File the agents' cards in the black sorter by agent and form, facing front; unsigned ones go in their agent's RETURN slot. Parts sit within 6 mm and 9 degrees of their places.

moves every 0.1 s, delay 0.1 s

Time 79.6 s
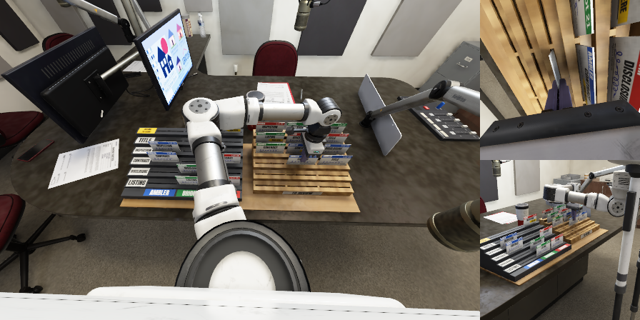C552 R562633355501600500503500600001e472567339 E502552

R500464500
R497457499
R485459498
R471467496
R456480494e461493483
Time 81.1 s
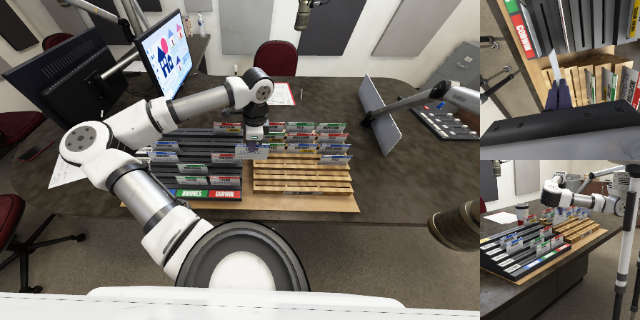C552 R505609348501600500503500600001e426561305 E502552

R442498492e474500450
R442498493e479491449
R442497493e483493451
R442496492
R442497492
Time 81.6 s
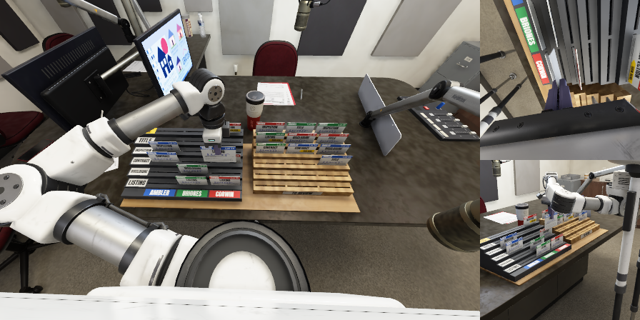C552 R476608345501600501503499600001e413561280 E502552

R442497493e494491458
R442497493e497486460
R441496493499500501500
R442497493
R442498493
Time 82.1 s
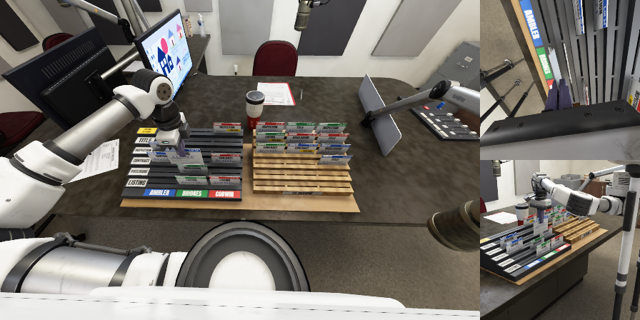C552 R443606340501600500503500600001e409560256 E502552

R443499493500500500500
R447506493
R456517494
R472534497
R488546499
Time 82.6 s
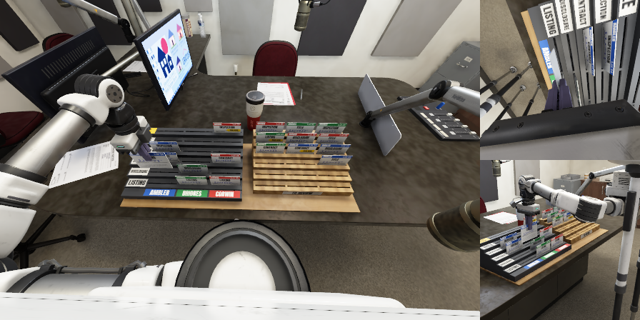C552 R419608337501600500503500600001e408564249 E502552

R497549500
R499544500
R500532500
R501521500
R501509500
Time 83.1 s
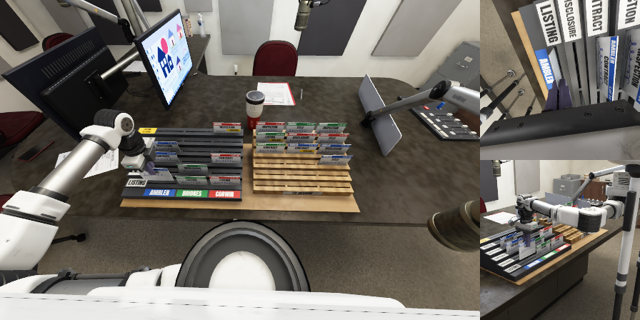C552 R416630337501600500503500600001e408574247 E502552

R500503500
hold
hold
R500503501
R499506502
R499508501
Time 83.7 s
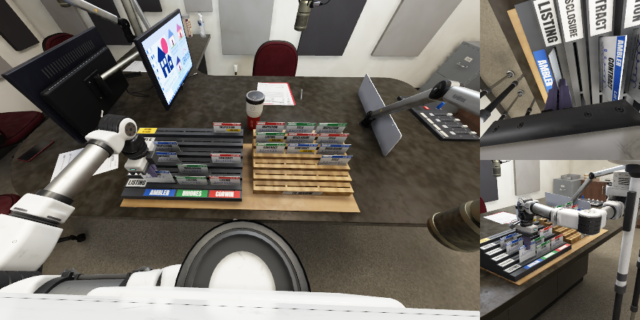C552 R416633337501600500503500600001e408576247 E502552

R500507500
R500509500
R500512500
R500514500
R500514500
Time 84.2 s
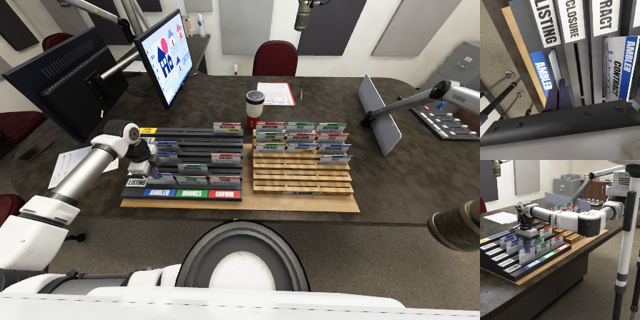C552 R416638337501600500503500600001e408578247 E502552

R500512500
R499509500
R499505500
hold
R500501500
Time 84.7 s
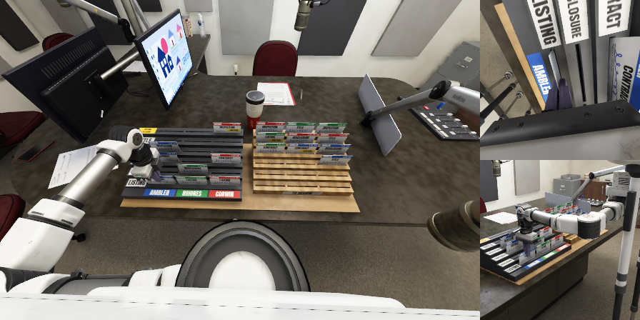C552 R416642337501600500503500600001e408580247 E502552

R500501500500500500500
hold
R500501500500500500525
R500502500
hold
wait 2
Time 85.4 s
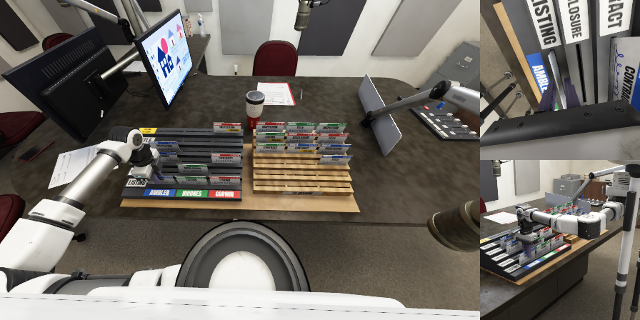C552 R416643337501600500503500600026e408581247 E502552

hold
hold
hold
hold
R501490500
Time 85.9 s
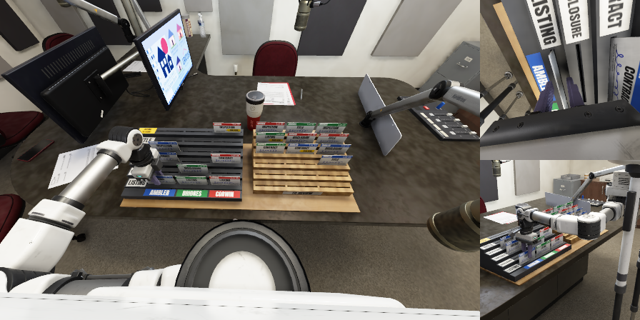C552 R416642337501600500503500600026e408581247 E502552

R501478500
R501464500
R503457500
R515459502e500483504
R531468503
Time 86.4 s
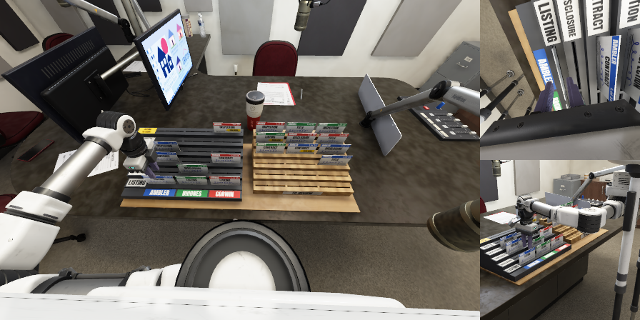C552 R417628337501600500503500600026e408574247 E502552

R546481504500500500500
R555490505
R559497506
R560499506
R559499506
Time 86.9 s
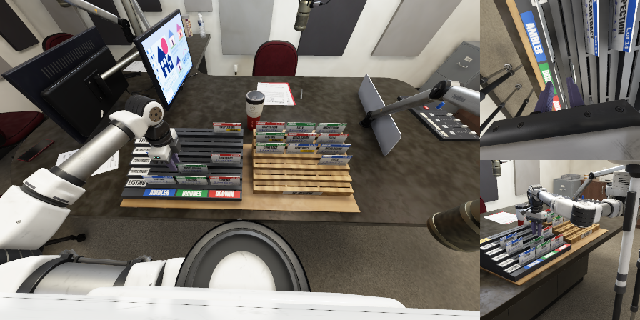C552 R441620340501600500503500600026e408569254 E502552

R559498506
R559498506
R560499506
R560499506
R560498506e515495548
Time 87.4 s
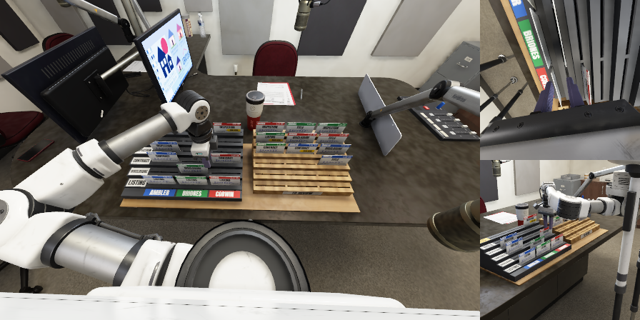C552 R474619343501600500503500600026e412565278 E502552

R559498505e519495549
R559498506501500500500e523495550
R559498506
R559498506
R559498506
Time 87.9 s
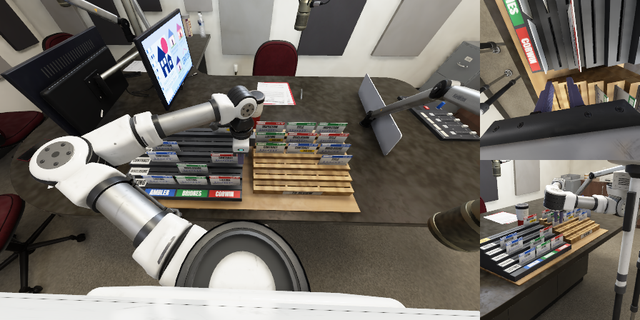C552 R501618345501600500503500600026e421562298 E502552

R560498506
R560498506
R559498506
R559497506
R560497506
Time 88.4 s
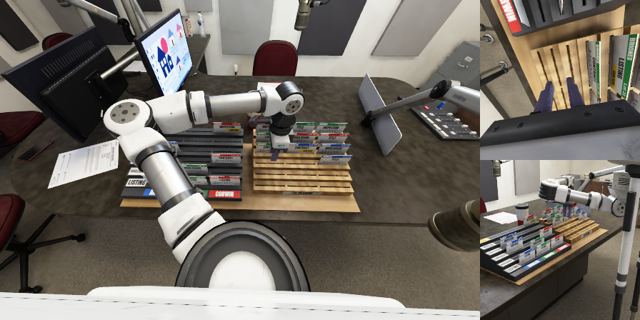C552 R534617349500600500503500600026e447557325 E502552

R560497506
R560498506
R559498506
R559497506e555502519
R559497505e555502515
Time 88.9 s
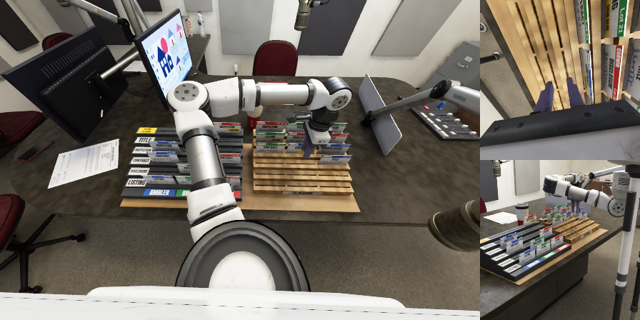C552 R564616352500600500503500600026e474556338 E502552

R560498505e558504512
R560499506e559504508
R557502506e556505504
R543508504
R528514503
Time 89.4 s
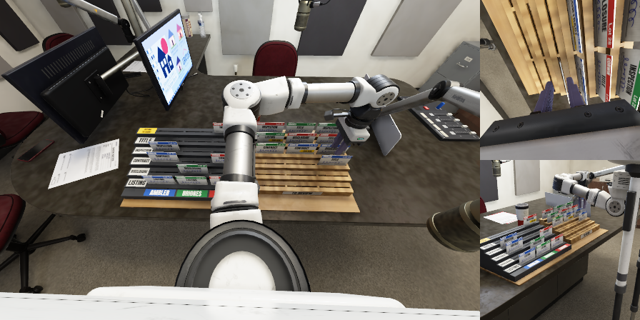C552 R590617354500600500503500600026e498558342 E502552

R513516502
R504514502
R500509500
hold
hold
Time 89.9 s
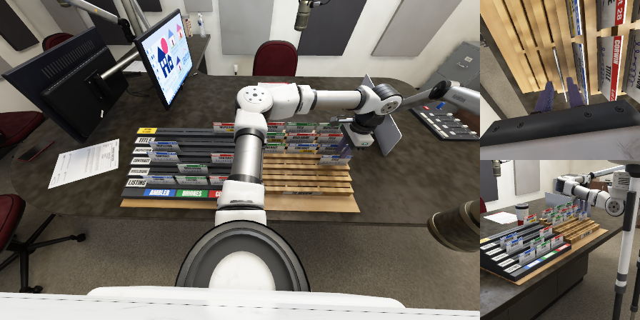C552 R595623355500600500503500600026e505562342 E502552

hold
R500508501
R499517501
R499523501
R500522500
R500516500500500499500
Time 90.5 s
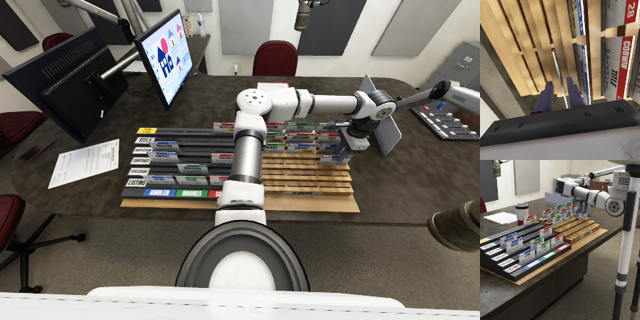C552 R595629355500600500503500600026e505565342 E502552

R500510500500500499474
R500505501
hold
R500501500
hold
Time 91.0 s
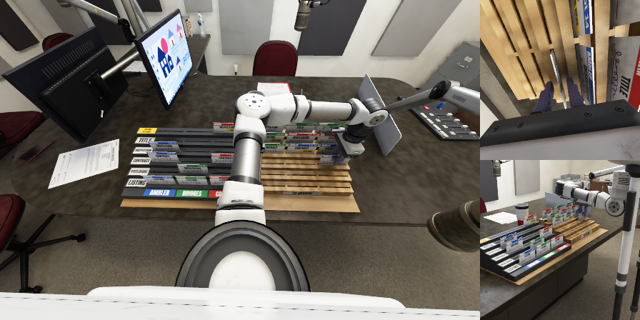C552 R595633355501600500503500600022e505567343 E502552

hold
hold
hold
hold
R500489500
R500477500
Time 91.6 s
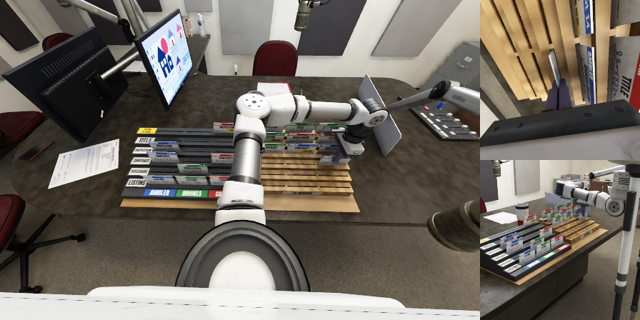C552 R595632355501600500503500600001e505566342 E502552

R500463500
R497455500
R486451501
R473454503
R458464506
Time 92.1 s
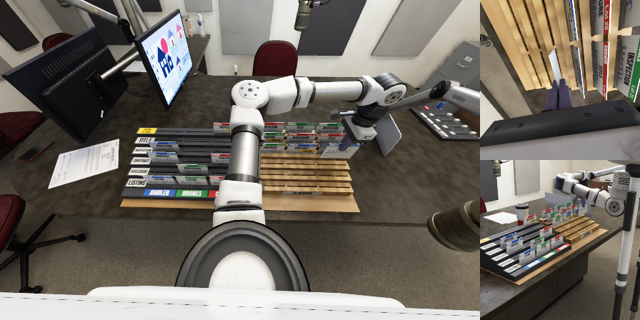C552 R590611356501600500503500600001e500555341 E502552

R449474508500501501500
R443484509
R442491509
R440496508
R440499509
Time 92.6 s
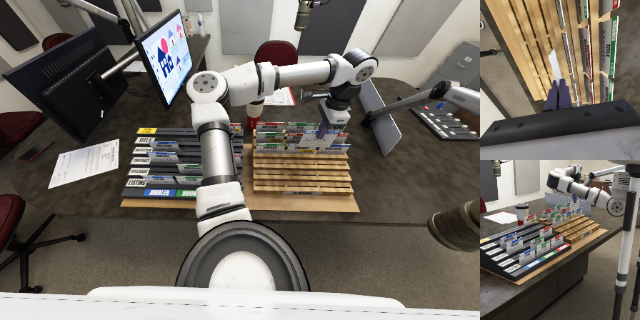C552 R565603359501600501504499600001e480551338 E502552

R440501509
R440501509
R440501509
R441501509
R441502509
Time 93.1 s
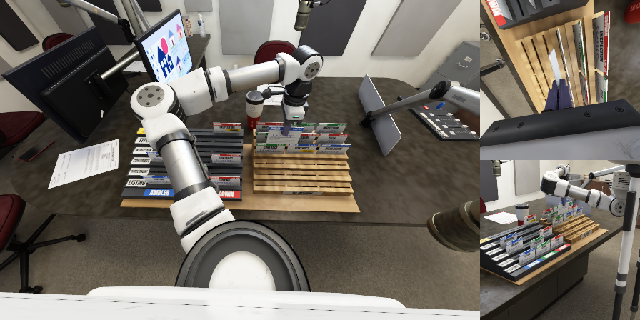C552 R532603364501600501504499600001e450554326 E502552

R440501509
R440501509
R440501509
R441501509
R441500509
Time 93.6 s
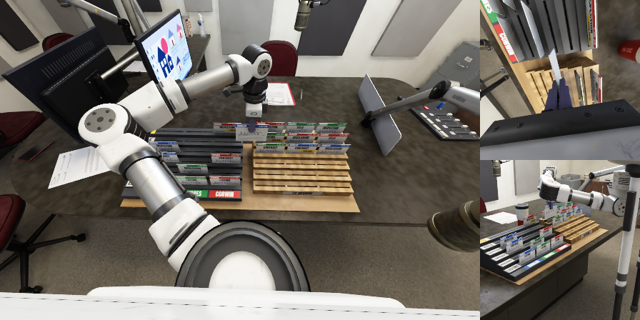C552 R505603368501600500504500600001e435556315 E502552

R441500509
R440501509
R440501509
R440501509
R441501509
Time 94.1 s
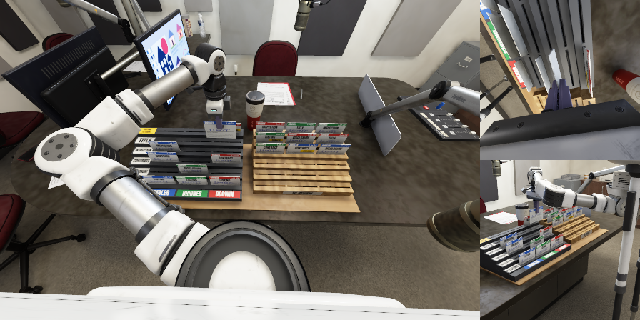C552 R472604373501600500504499600001e422560299 E502552

R441501509
R441501509
R440501509
R441502509
R441503510
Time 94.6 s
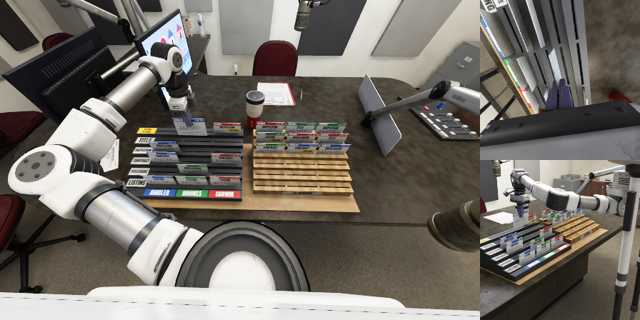C552 R442605377501600500504500600001e417562292 E502552

R441506510
R444509509
R457514507
R472518505
R487519503
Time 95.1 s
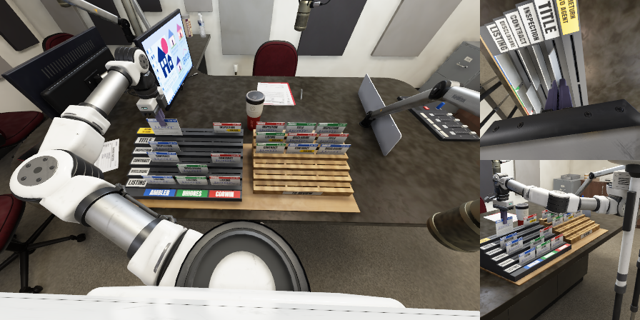C552 R419609381501600500504500600001e417564291 E502552

R495516501
R500509500
hold
hold
hold
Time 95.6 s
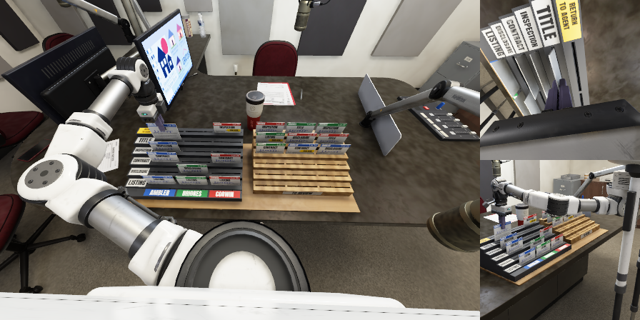C552 R417615381501600500504500600001e416567291 E502552

R500503499499499500500
R499506499
R499508499
R499507500e499509499
R500509500e499510499
R500511500e499509499
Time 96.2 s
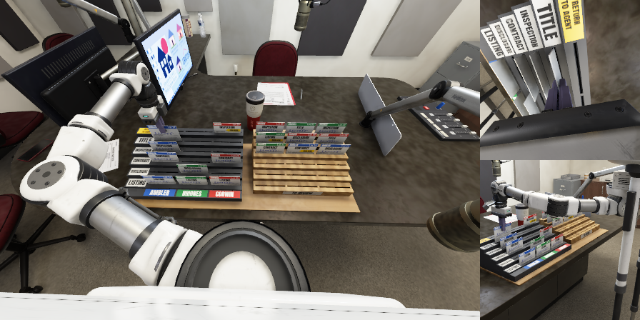C552 R417617381501600499503501600001e416568291 E502552

R500514500e499507498
R500514500e499506498
R500513500
R500509500
R500505500
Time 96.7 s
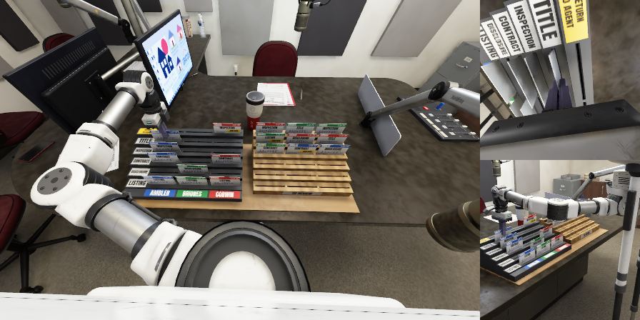C552 R417625381501600499503501600001e416573291 E502552

hold
hold
R500502500500500500525
hold
hold
hold
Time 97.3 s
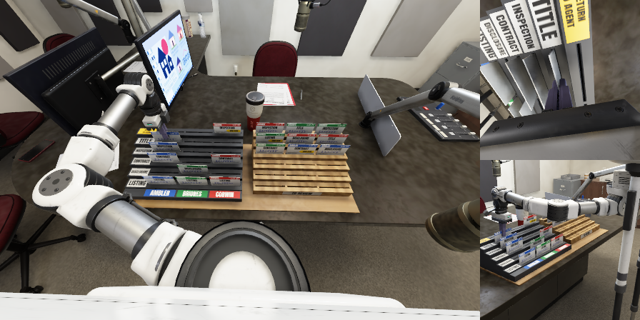C552 R417626381501600500503500600009e416574291 E502552

hold
hold
hold
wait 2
R500490500
R500479500
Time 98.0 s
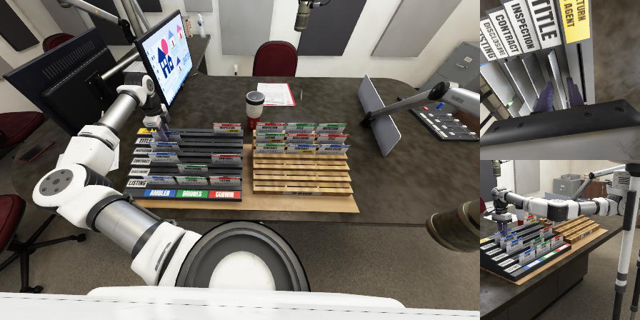C552 R417625381501600499503501600026e416573291 E502552

R501466500
R505459500
R516459498
R530466496
R543479495e503482498
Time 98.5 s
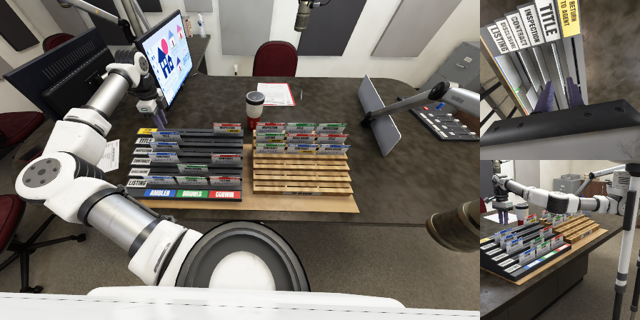C552 R423607380501600500503500600026e417564291 E502552

R551489494e504480499
R555498493
R556502493
R556505493
R556505493
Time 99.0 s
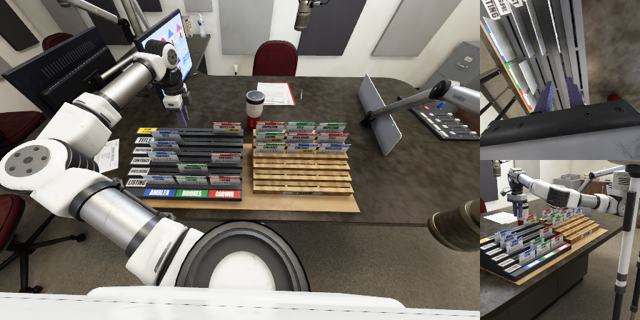C552 R449604377501600500502500600026e419557293 E502552

R557505493
R556505493
R556505494
R556505494
R556505493
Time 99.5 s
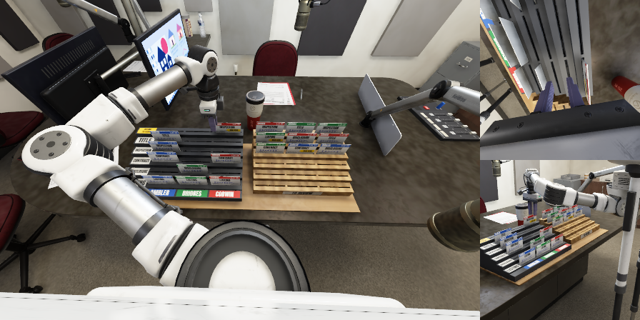C552 R478606374501600500503500600026e424556301 E502552

R556505493
R556505494
R556504494
R556504493
R556505493
